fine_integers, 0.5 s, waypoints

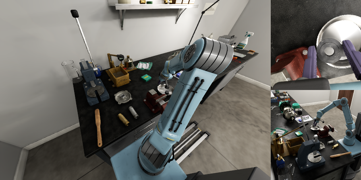R 418 -348 1023, 35 -6 -93, -17 -99 0, 44. Camera 11 142 1506, 62 -38 -69, -52 -85 0
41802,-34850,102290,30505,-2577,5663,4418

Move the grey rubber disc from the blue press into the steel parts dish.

40512,-39292,99112,30392,-2898,5760,4293
